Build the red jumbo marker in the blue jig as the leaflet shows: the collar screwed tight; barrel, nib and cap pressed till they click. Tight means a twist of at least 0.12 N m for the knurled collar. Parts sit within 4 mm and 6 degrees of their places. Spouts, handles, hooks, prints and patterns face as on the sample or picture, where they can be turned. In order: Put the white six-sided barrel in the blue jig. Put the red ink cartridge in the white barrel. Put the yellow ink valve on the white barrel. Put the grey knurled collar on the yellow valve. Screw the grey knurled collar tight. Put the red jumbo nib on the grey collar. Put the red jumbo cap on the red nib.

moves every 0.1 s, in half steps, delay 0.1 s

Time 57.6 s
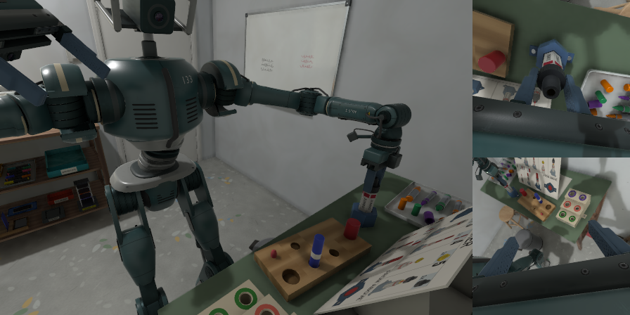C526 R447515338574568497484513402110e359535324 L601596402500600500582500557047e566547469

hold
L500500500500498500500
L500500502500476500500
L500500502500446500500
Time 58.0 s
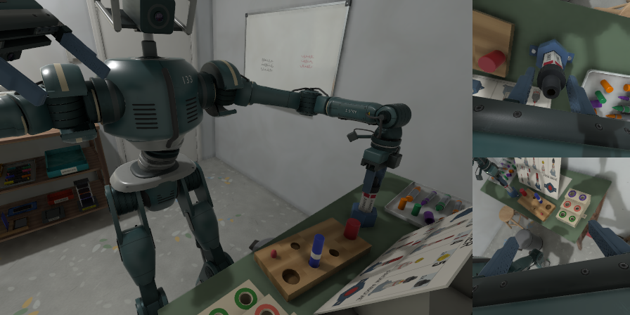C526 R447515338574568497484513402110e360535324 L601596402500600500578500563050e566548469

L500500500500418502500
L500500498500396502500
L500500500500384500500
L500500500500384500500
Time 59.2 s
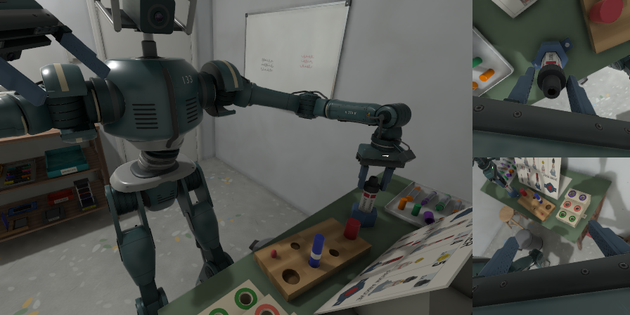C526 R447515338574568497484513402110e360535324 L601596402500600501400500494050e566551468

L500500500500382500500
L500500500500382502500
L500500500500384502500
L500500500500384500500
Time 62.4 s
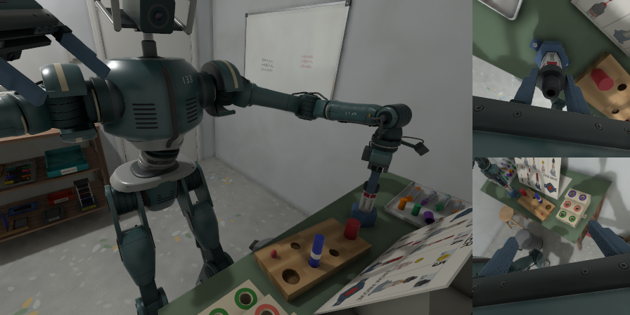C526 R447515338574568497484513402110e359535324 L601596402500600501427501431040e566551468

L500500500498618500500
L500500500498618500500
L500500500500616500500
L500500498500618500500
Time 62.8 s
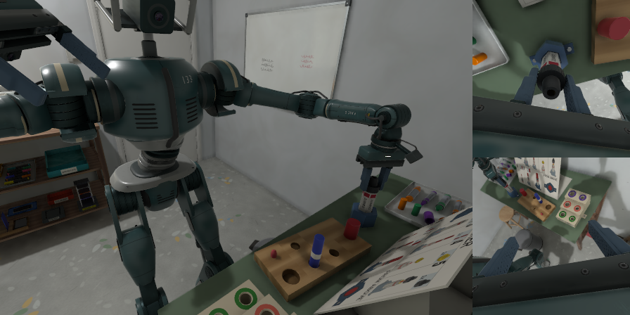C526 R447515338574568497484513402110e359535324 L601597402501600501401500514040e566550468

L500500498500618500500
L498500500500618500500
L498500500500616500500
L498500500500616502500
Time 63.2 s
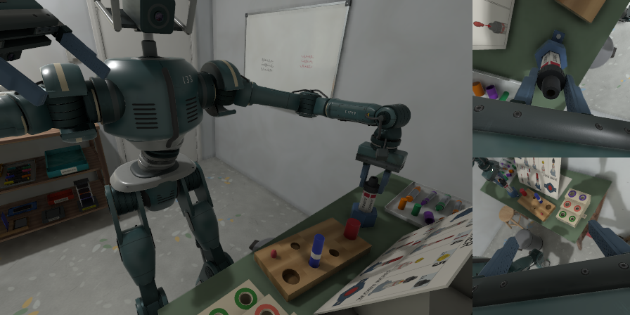C526 R447515338574568497484513402110e359535324 L601597402501600500448500585040e566549469

L500500500500618502500
L500500500500620500500
L498500500500618500500
L498500500500616500505
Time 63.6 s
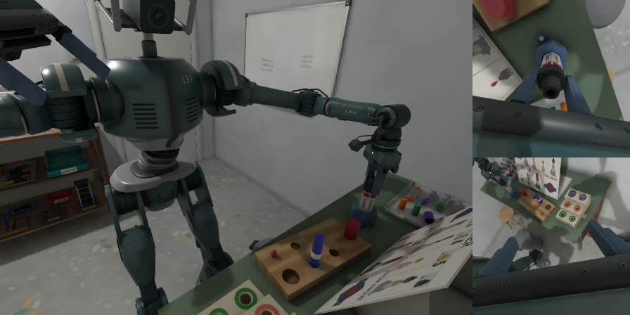C526 R447515338574568497484513402110e359535324 L601597402500600501533500594040e566548469

L502500500498456498500
hold
L502500500498442500500
hold
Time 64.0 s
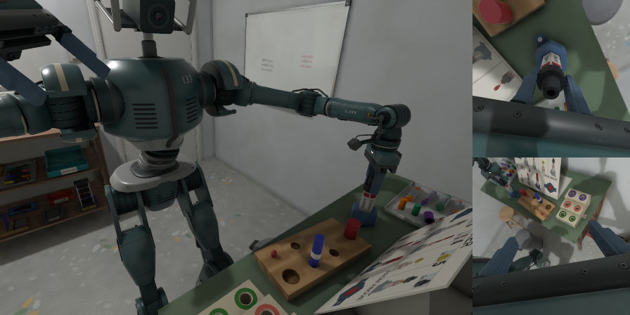C526 R446515338574568497484513402110e359535324 L600597402500600500514500599040e566548469

hold
L502500500500512500505
L502500500500526500500
L502500500498540498500
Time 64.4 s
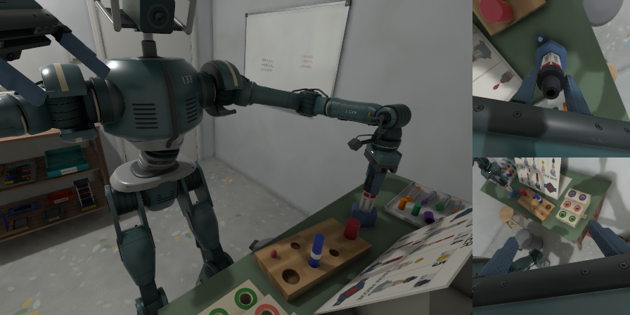C526 R446515338574568497484513402110e359535324 L601597402500600500523500597040e566548469

L502500500498546498500
L502500500500542500500
L500500500500534500500
L500500500498518500500
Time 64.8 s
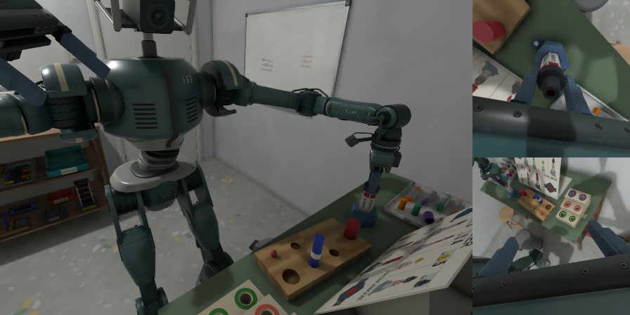C526 R446515338574568497484513402110e359535324 L601597402500600500551500586040e566548469

hold
L500500500500502500500
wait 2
L500500500500512500500
L500500500500524500500
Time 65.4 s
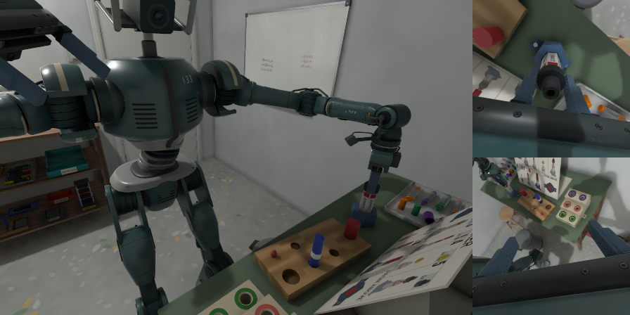C526 R447515338574568497484513402110e359535324 L601597402500600500553500585040e566548469

L500500500500532500500
L500500500498532500500
L498500500498522500500
L500500500
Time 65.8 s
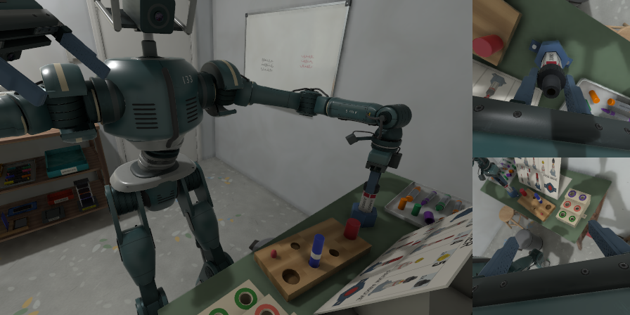C526 R446515338574568497484513402110e359535324 L601597402500600500568500574040e566548469

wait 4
L500500498
hold
hold
L500500498500504500513
hold
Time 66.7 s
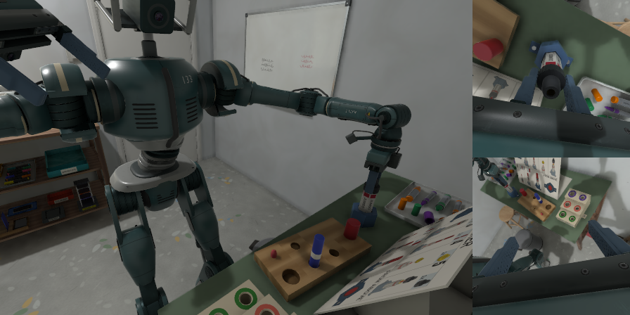C526 R447515338574568497484513402110e359535324 L601597402500600500569500572044e566548469

hold
hold
hold
hold
L500484500
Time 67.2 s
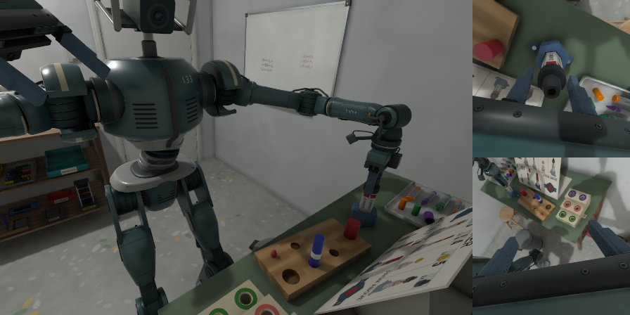C526 R447515338574568497484513402110e359535324 L601597402500600500570500572053e566548469

L500466500
L500450500
L494446499500496500477
L472460489503474505500
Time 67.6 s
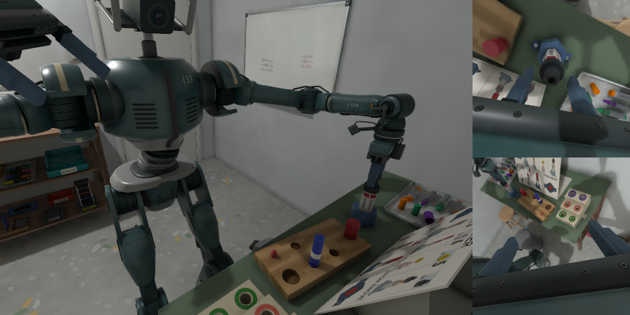C526 R447515338574568497484513402110e359535324 L600587402500600500569500572051e567545468

L447476476506450509500
L429496465506436511500
L418508458506428513500
L412518457505426517500
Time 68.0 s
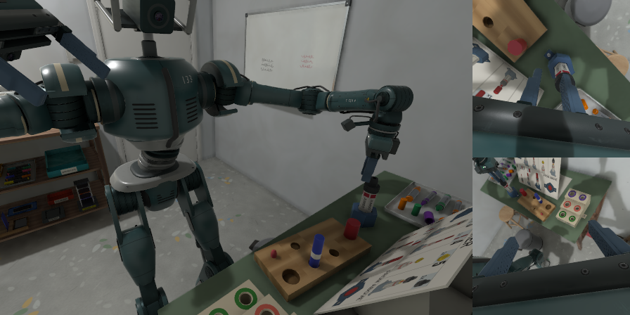C526 R447515338574568497484513402110e359535324 L586585395492600502531500595030e567546463

L413522455503424517500
L415524456499424516500
L415524454497424516500
L419524454495426515500
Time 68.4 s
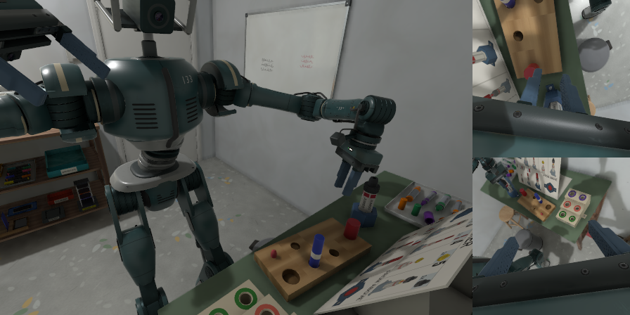C526 R447515338574568497484513402110e359535324 L567590385481598494474501597030e566551461

L419526453493424515500
L421528453491424515500
L421528453489424514500
L423530453488424512500
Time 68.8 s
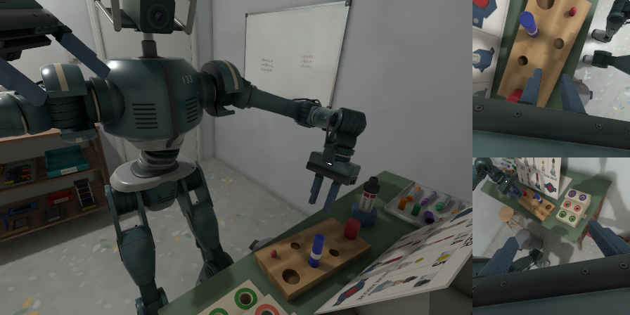C526 R447515338574568497484513402110e359535324 L549596374479595476426501567030e564557462

L425530454488426510500
L425532454486424508500
L429532454485424505500
L436530460487432504500
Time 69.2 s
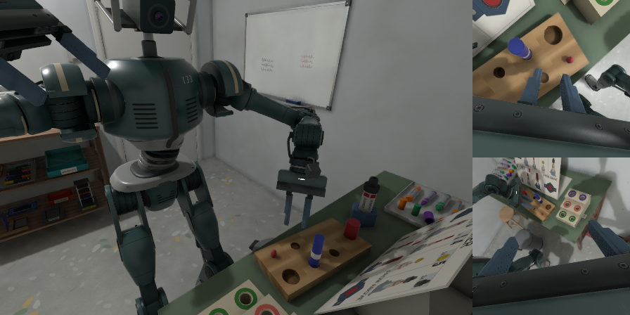C526 R447515338574568497484513402110e359535324 L533603364494591458401501516030e561566457

L449526468489444502500
L467518480492460501500
L484508489494478499500
L495504495498490500500
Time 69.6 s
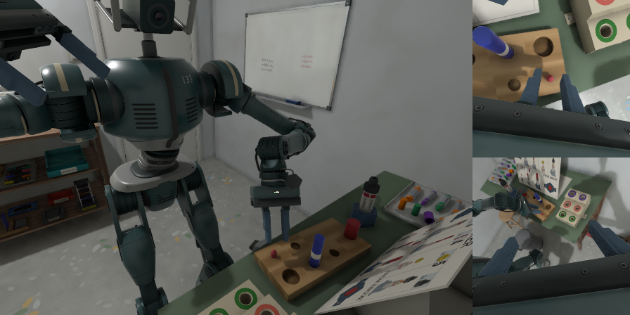C526 R447515338574568497484513402110e359535324 L525607359507588452401500486030e557573450

hold
hold
hold
L502512500
L502526500500502500500
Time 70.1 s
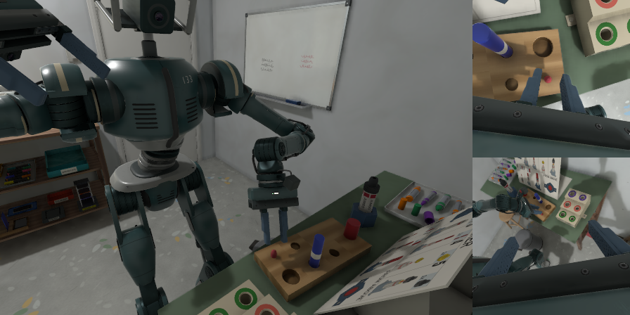C526 R447515338574568497484513402110e359535324 L524607359508587452401500484030e556574450

L500536500
L500536500
L500532500
L500522500
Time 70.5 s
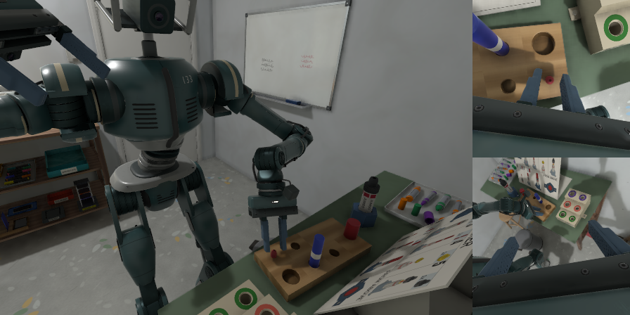C526 R447515338574568497484513402110e359535324 L524615359507588452401500485030e555577452

L500512500
hold
hold
L500500500500500500470
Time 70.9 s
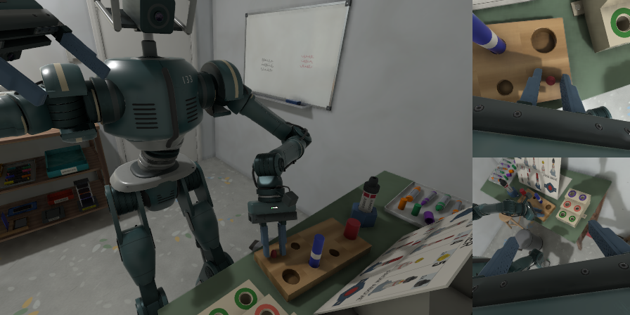C526 R447515338574568497484513402110e359535324 L524617359507588452401500485030e555577452

hold
hold
hold
hold
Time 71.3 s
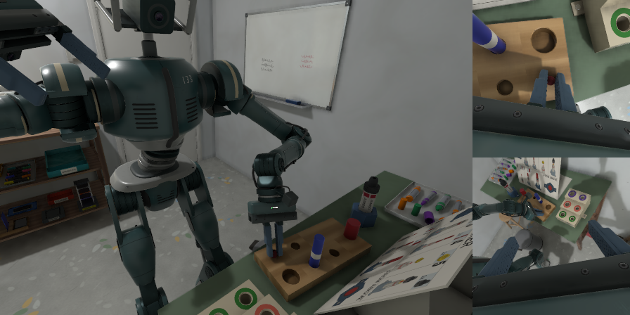C526 R447515338574568497484513402110e359535324 L524617359507588452401500485012e555577452

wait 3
L500484500
L500464500
L506446503500494500500
L517436509500486500500
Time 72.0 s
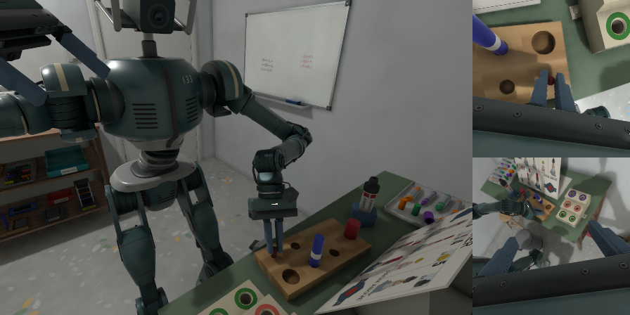C526 R447515338574568497484513402110e359535324 L525612359508588452401500485012e556575451

L533426518500482500500e520464502
L550424526502480500500
L565432534502478500500
L572444540500478500500
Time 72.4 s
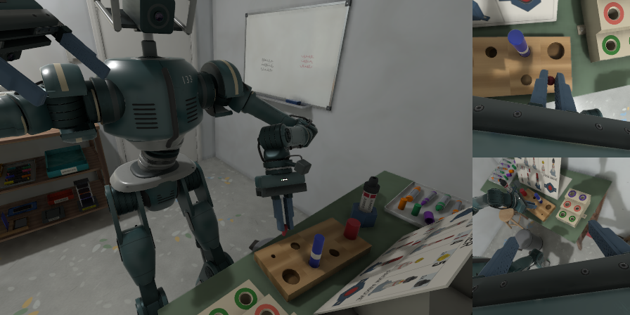C526 R447515338574568497484513402110e359535324 L534595363514588454404500471012e561567454

L578452541500478500500
L582456542500478500500
L585462544500478498500
L587468547500478498500
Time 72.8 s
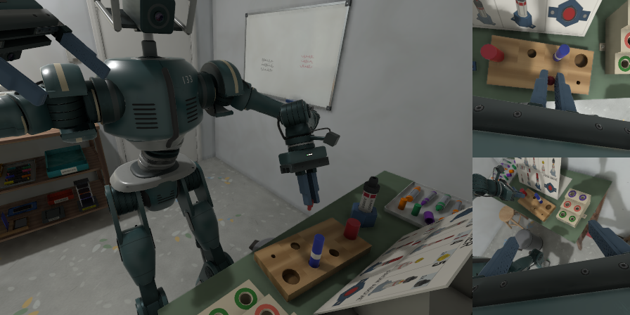C526 R447515338574568497484513402110e359535324 L551585373522588457411500455012e564559466

L587474547500478500500
L589476549500478500500
L587480549500478500500
L587484547500478500500
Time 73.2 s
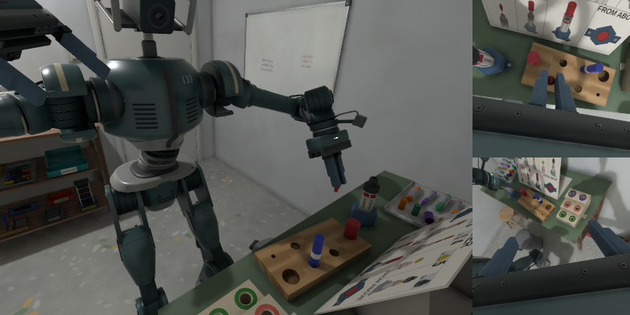C526 R447515338574568497484513402110e359535324 L570579383529588461420500441012e564552478

L591488549500478498500
L589490549502478498500
L587494549500478500500
L579500543500482500500
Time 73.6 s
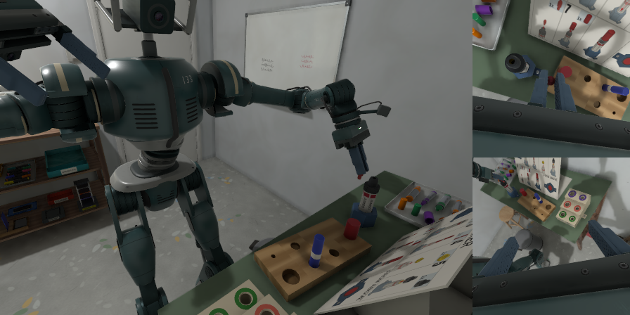C526 R447515338574568497484513402110e359535324 L590577394535588467431501428012e562548485

L561506534500486498500
L541506522500490498500
L520504512500494500500
hold
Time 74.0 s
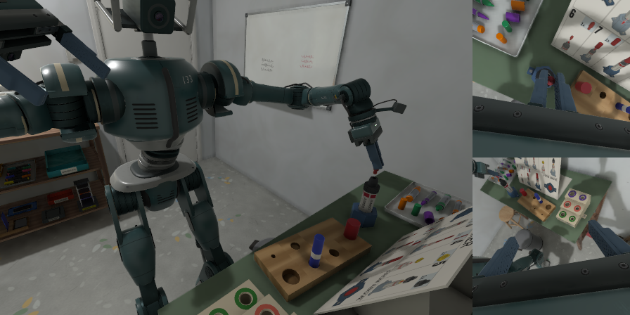C526 R447515338574568497484513402110e359535324 L602578401538588471438501421012e562546488

hold
hold
hold
L498512498
L498522500
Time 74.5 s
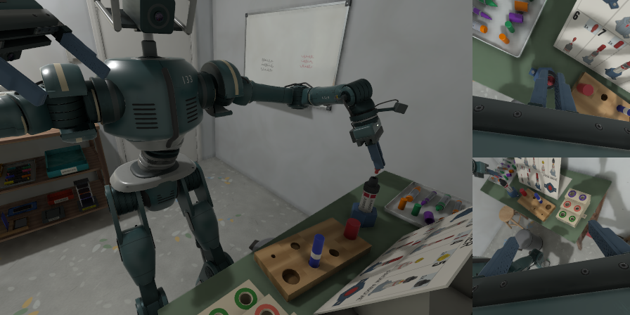C526 R447515338574568497484513402110e359535324 L602578401538588471439500421012e561547488

L498524500
L500524500
L500526500
L500528500
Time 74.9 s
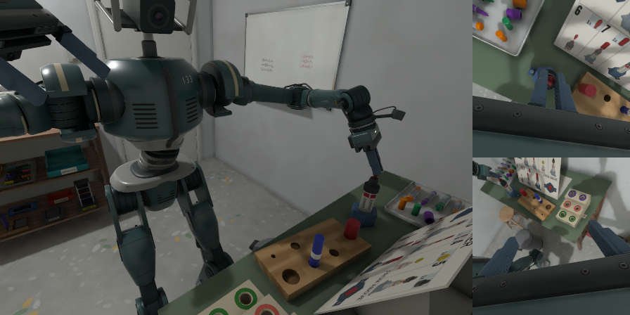C526 R447515338574568497484513402110e359535324 L602584401538588471438501421012e561547489

L500528500
L500538500
L500542500
hold
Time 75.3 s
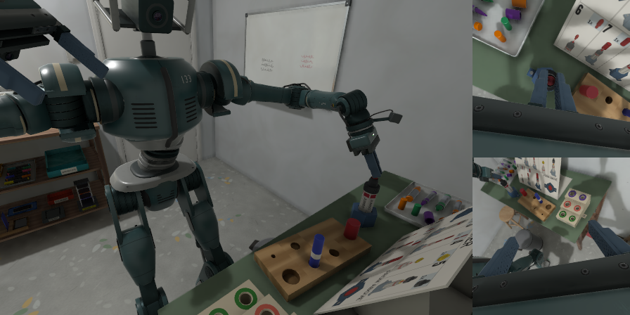C526 R446515338574567497484513402110e359535324 L602585401540586469439500421012e561547490

hold
L500544500
L500546500
hold
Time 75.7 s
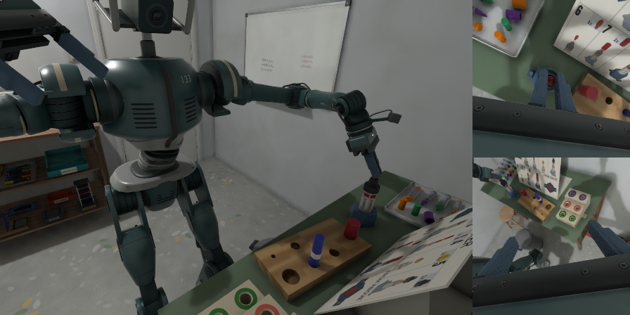C526 R446515338574567496484513402110e359535324 L602585401541586469439500421012e561547490

hold
L500536500
L500524500
L500514500
L500506500505500505514
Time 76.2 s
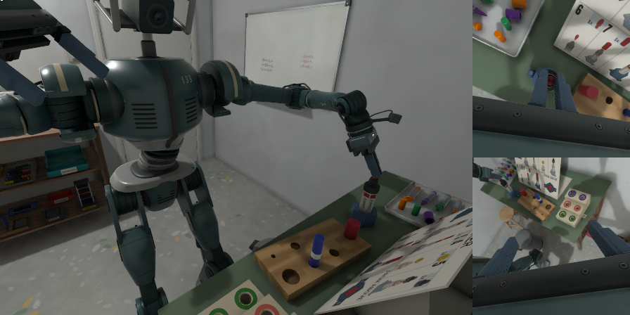C526 R446515338574567497484513402110e359535324 L602585401540587470439500421012e561547490

L500504500
hold
hold
hold
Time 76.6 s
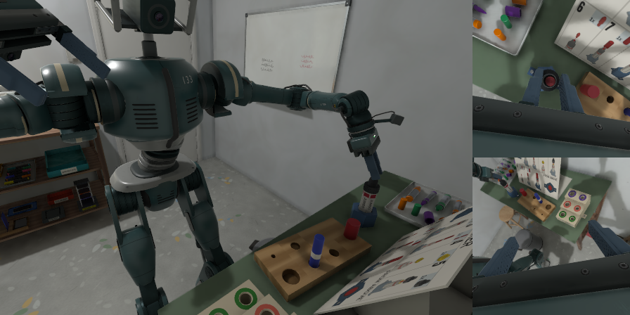C526 R446515338574568497484513402110e360535324 L602585401538588471439501421026e561548489

hold
L500482500
L498464500500502500523
L488456488498504500500
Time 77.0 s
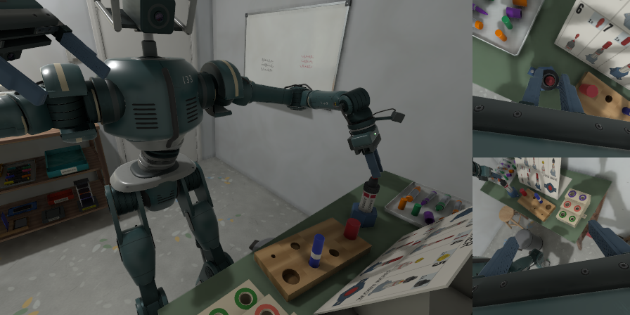C526 R447515338574568497484513402110e359535324 L602581401538588471438501421028e561547488

L475462473498508498500
L458492454498512498500e507512471
L445524437498516498500e509518465
L443550435498518498500e505530462
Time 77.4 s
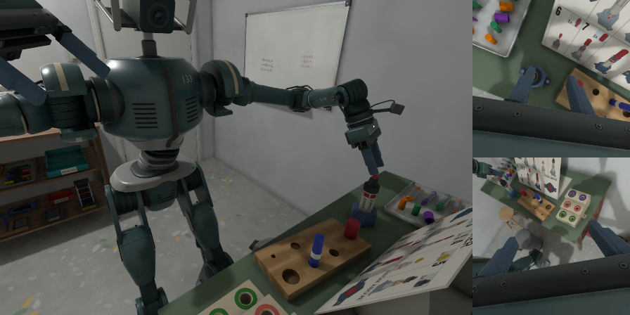C526 R446515338574568496484513402110e359535324 L593579391537587466432501427049e563549482

L446564441498518500500
L454572451496516499500
L463572459496514497500
L475560471498512498500
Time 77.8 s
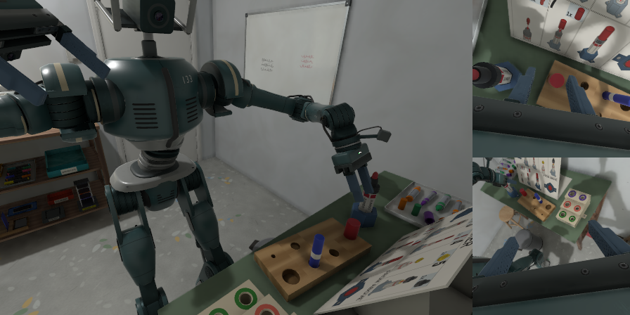C526 R447515338574568497484513402110e359535324 L583594380533586461423500436049e562557476

L485544483498508500500
L493522493
L498504498500502500500
L500500500
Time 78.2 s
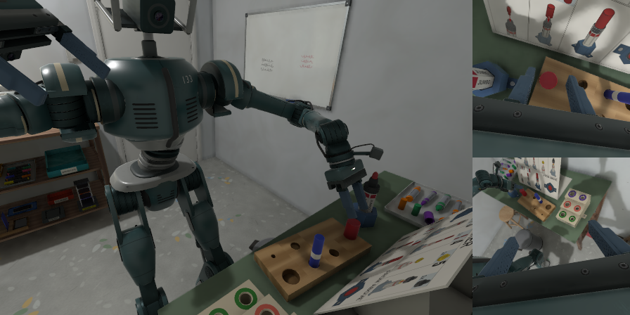C526 R447515338574568497484513402110e359535324 L581600377532585459421500439049e562560475

hold
L500502502
L500512502
L500526500
L500538500
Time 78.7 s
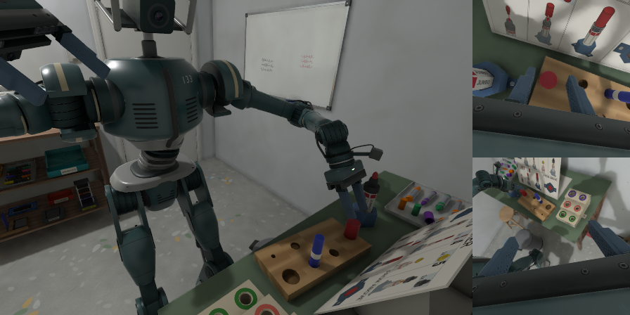C526 R446515338574568497484513402110e359535324 L581602378532585459420500440049e561561476

L500544500
L500542500
L500536500
L500530500
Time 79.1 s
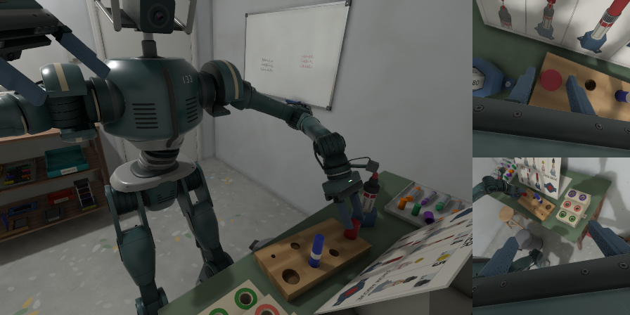C526 R447515338574568497484513402110e359535324 L581611378532585459420500440049e560564476

L500522500
hold
L500504500
hold
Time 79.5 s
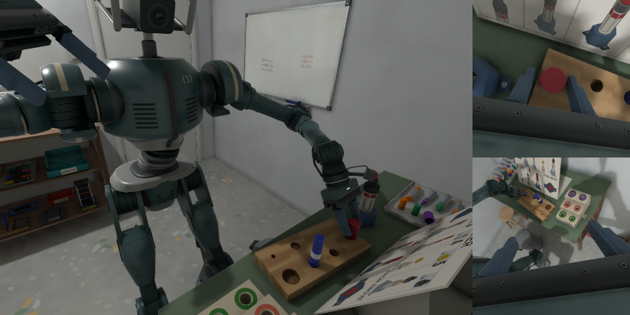C526 R447515338574568497484513402110e359535324 L581614377532585459420500440049e560565476

L500500500500500500471
hold
hold
hold
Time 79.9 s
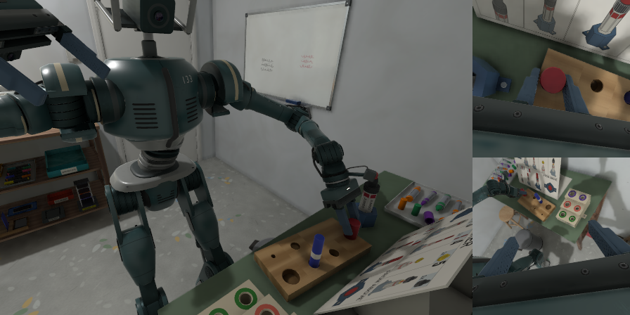C526 R447515338574568497484513402110e359535324 L581614377532585459420500440033e560565476

hold
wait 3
L500484500500498500500
L502466500500496500500
L503444505500494500500
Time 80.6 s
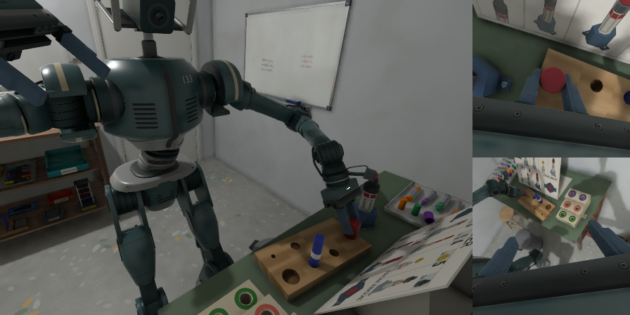C526 R447515338574568497484513402110e359535324 L581612377532585459421500439032e560564476

L505426507500490500500
L510414512500488500500
L517412519500488500500
L527412529500488500500
